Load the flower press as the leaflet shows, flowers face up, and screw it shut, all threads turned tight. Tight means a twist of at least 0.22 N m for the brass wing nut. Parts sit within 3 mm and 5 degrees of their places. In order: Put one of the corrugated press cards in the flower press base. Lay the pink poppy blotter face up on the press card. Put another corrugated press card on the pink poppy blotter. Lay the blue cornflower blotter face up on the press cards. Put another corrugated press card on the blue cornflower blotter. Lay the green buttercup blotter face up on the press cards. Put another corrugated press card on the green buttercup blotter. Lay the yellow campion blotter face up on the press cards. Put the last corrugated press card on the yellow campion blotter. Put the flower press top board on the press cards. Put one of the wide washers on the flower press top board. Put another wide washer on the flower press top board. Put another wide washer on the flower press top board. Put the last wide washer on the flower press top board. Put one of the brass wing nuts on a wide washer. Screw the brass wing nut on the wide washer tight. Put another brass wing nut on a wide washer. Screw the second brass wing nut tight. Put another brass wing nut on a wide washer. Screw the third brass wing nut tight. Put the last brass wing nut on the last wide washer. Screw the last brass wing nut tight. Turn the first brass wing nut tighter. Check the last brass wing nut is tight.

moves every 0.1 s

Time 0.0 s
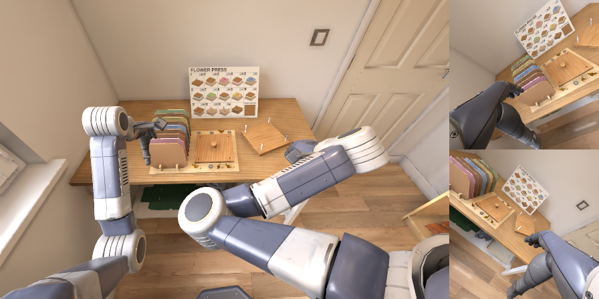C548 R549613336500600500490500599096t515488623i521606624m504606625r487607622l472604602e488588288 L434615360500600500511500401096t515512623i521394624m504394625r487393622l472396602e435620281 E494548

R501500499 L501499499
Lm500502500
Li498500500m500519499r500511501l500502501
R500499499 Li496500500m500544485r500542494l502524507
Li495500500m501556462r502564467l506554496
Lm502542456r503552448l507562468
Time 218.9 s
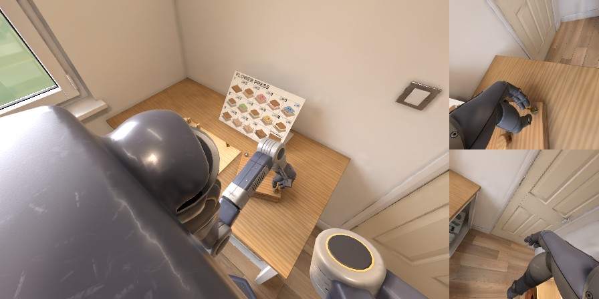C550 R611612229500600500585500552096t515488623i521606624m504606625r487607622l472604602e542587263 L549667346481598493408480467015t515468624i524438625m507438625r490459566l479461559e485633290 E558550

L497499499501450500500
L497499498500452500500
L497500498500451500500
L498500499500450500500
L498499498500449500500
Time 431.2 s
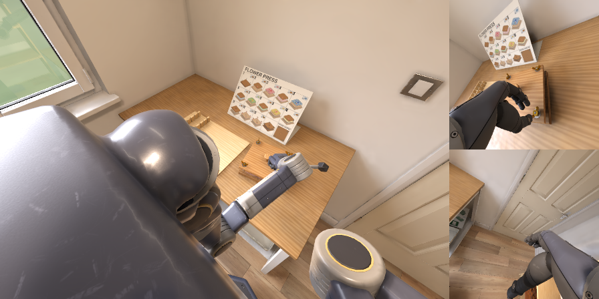C550 R611612229500600500585500552096t515488623i521606624m504606625r487607622l472604602e542587263 L553665359500600500498500400016t515469625i524438625m507438625r490459566l478461559e488632289 E558550

L490499505498507501500
L480499512497515502500
L471499517496523502500
L465499521494528502500
L461499523493531503500
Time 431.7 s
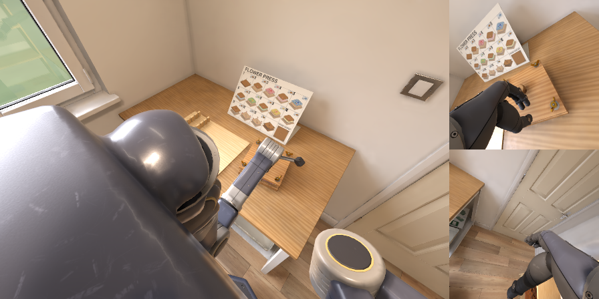C550 R611612229500600500585500552096t515488623i521606624m504606625r487607622l472604602e542587263 L541665366496600493467492406016t515469625i524438625m507438625r490459566l478461559e484633288 E558550

L461498524494532503500
L463498522495531503500
L467499520495529503500
L474499515496523502500
L482498510498516502500
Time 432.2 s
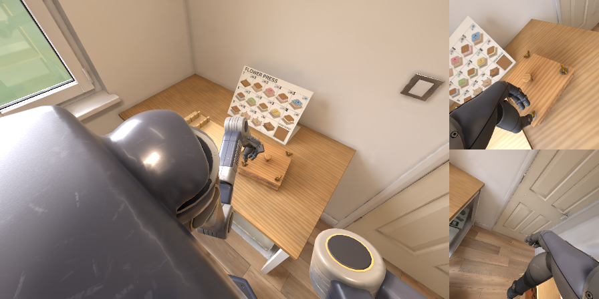C550 R611612229500600500585500552096t515488623i521606624m504606625r487607622l472604602e542587263 L521664378485598488423481439016t515469625i524438625m507438625r490459566l478461559e489631299 E558550

L490498504499509501500
hold
hold
hold
hold
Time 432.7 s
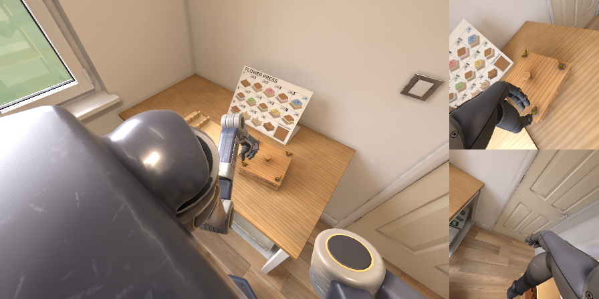C550 R611612229500600500585500552096t515488623i521606624m504606625r487607622l472604602e542587263 L520664379484598488420480444016t515469625i524438625m507438625r490459566l478461559e489630302 E558550

L498506499504501495500
L496512500508503489500
L494513499508503489500
L495513499506502491500
L498515499
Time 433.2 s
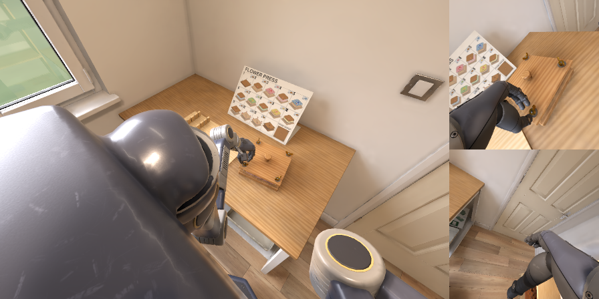C550 R611612229500600500585500552096t515488623i521606624m504606625r487607622l472604602e542587263 L519671380500600499416499446016t515469625i524438625m507438625r490459566l478461559e485632295 E558550

L500515499501500499500t500498500i500502501m500502501
L500509499t500495499i499500500m500501500
Lt500498500i500501500m500501500
Li500501500
L500499499500503500500
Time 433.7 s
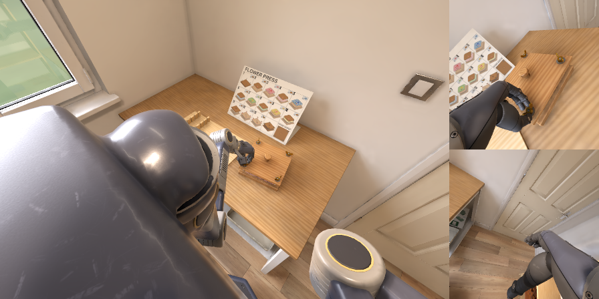C550 R611612229500600500585500552096t515488623i521606624m504606625r487607622l472604602e542587263 L519674380500600500416499446013t515467624i524439625m507439625r490459566l478461559e484632294 E558550

L501499499500516500500
L501499500500531500500
L501499500500537499500
L501499499500536499500
L500499499500522500500
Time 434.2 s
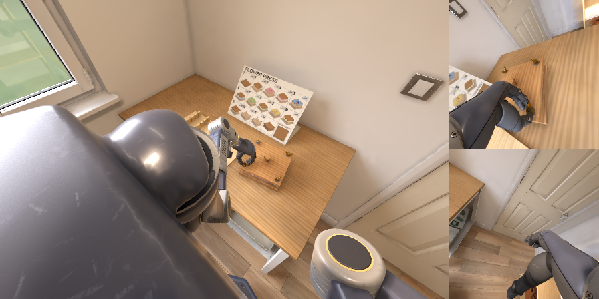C550 R611612229500600500585500552096t515488623i521606624m504606625r487607622l472604602e542587263 L519674380500600500400500499016t519469625i524438626m507439625r490459566l478461559e488629307 E558550

L499499498500508500500t497497499
Lt495497499
Lt494496499i500503499
L499499498500501500500t493496499i500504499
L500499498500506500500t493496498
L500499498500512500500t492496498i501505498
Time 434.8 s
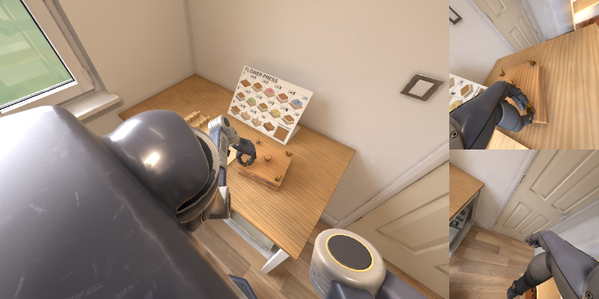C550 R611612229500600500585500552096t515488623i521606624m504606625r487607622l472604602e542587263 L519674380500600500400500505016t519469625i523437626m507439625r490459566l478461559e488628310 E558550

L500499498500519500500t491495498
L500499497500522501500t490494498i501506498
L499499497500515501500t492494499i501505499m500501500
L499499496500507500500t492491498i500507499m499503499r500500498l501500498
Lt491490497i500507498m499504498r500500497
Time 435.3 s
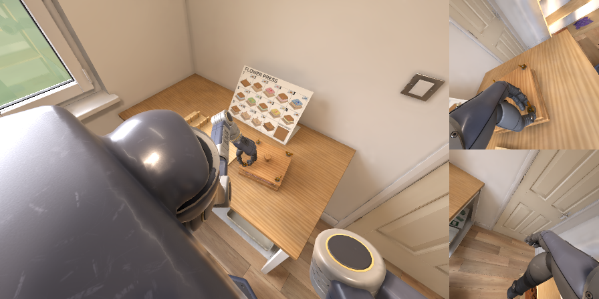C550 R611612229500600500585500552096t515488623i521606624m504606625r487607622l472604602e542587263 L519674380500600501405500530016t525469625i522436626m506440625r490459565l479461559e488625316 E558550

L499499496499502500500t491490497i501508498l501499497
L499500496r500500497
Lr499500497l500500498
L499499495500498500500t494491498i501508498l500500498
L499500495500478500500t494494499i501506499m500499501r499500500l501500500
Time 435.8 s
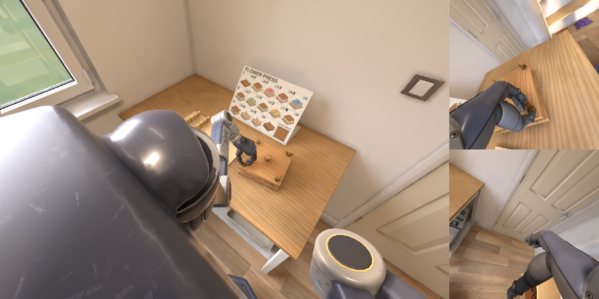C550 R611612229500600500585500552096t515488623i521606624m504606625r487607622l472604602e542587263 L519674380500600500404500528013t525468624i522436626m506443623r490460561l479460555e488625316 E558550

L498500496499457501500t493498500i501504499m501496502r500500502l500500502
L497499496500447501500t492501500i501501500m501495502r500500504l500500502
L498498497501449500500t494502500i501500499r500500504l500500502
L499494499501468499500t496502499r500500502l500500502
L499489500500488499500t498501500m500499500r500500502
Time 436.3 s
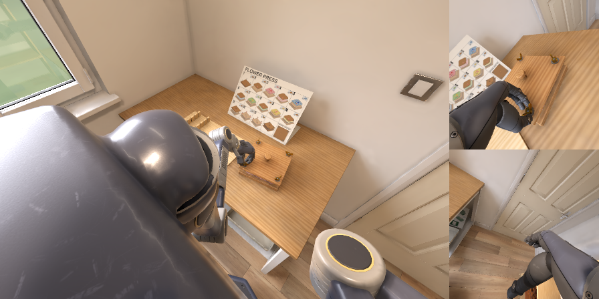C550 R611612229500600500585500552096t515488623i521606624m504606625r487607622l472604602e542587264 L519673380500600500412500452015t515469624i524438625m507438625r490460565l479460558e485632296 E558550

L499485500
L499481500l500500501
L500482499t501500500
L500487498
L499493498
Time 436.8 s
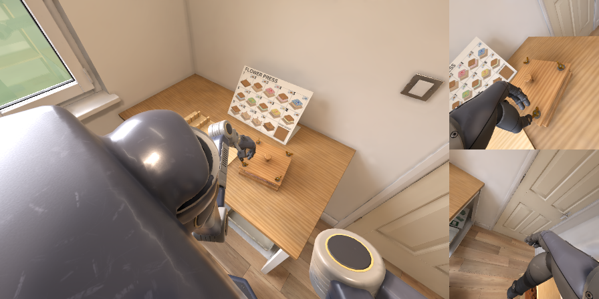C550 R611612229500600500585500552096t515488623i521606624m504606625r487607622l472604602e542587263 L519666380500600499414500450016t515469624i524438625m507438625r490460566l478460559e486632296 E558550

L499497499
hold
hold
L500487498t500504500i500495500m500495500
L501475495
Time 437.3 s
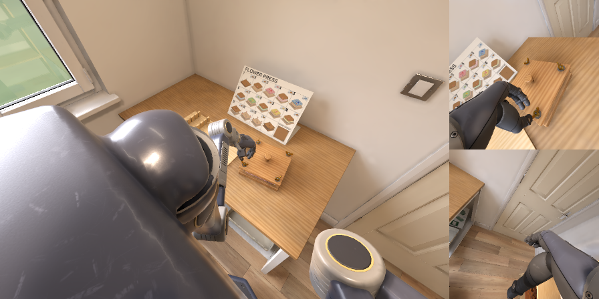C550 R611612229500600500585500552096t515488623i521606624m504606625r487607622l472604602e542587263 L519663380500600499413500450018t515470624i524437625m507437625r490460566l478460559e486632297 E558550

L505472482t500512500i500488500m500488500
L510475466t500518500i500482500m500482500
L514478455t500517500i500484500m500484500
L515481450
L514484452500500500500
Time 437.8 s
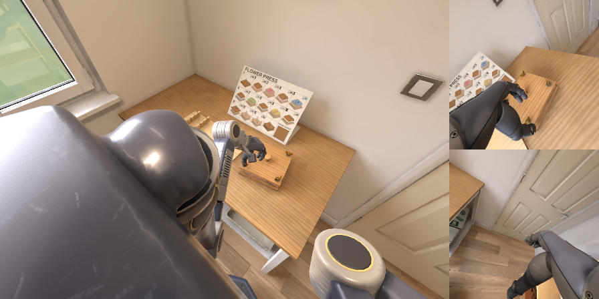C550 R611612229500600500585500552096t515488623i521606624m504606625r487607622l472604602e542587263 L524650362500600500414500450057t515489625i524417625m507417625r490460566l478460559e481633286 E558550

L513486458
L510489468
L506493478
L503496489
hold
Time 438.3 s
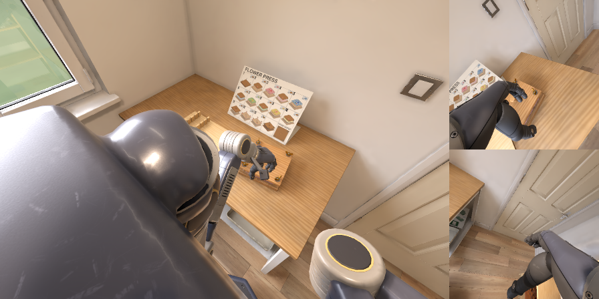C550 R612612230500600500585500552096t515488623i521606624m504606625r487607622l472604602e542587263 L529645347500600500414500450060t515491624i524416625m507416625r490460566l478460559e474633278 E558550

hold
hold
hold
hold
hold
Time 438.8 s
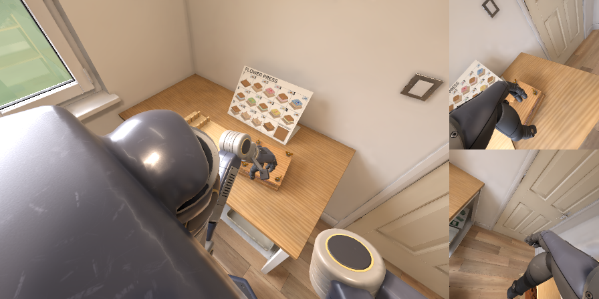C550 R611612229500600500585500552096t515488623i521606624m504606625r487607622l472604602e542587263 L529645347500600500413500450060t515491624i524416625m507416625r490460566l478460559e475633279 E558550

hold
hold
hold
hold
hold
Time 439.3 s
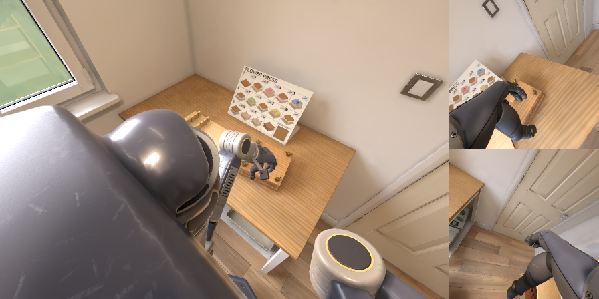C550 R611612229500600500585500552096t515488623i521606624m504606625r487607622l472604602e542587263 L529645347500600500413500450060t515491624i524416625m507416625r490460566l478460559e475633279 E558550

done
